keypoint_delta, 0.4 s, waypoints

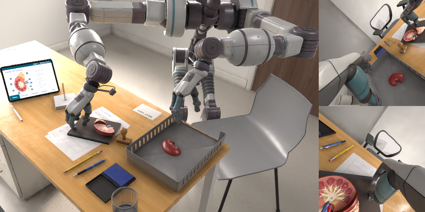R -315 806 990, -10 99 9, -72 -1 -69, 14, tips 21 34 153, 23 81 155, 9 54 93. L 134 648 886, 16 97 -18, 72 1 69, 94, tips 21 -1 154, 30 -115 155, 6 -116 155. Camera 839, 2 57 82, 100 -4 0

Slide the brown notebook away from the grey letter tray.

R497511501497500499503500505t501502499i500501500m500500500 L497501498498500497504500503t500500500i500500500m500501500
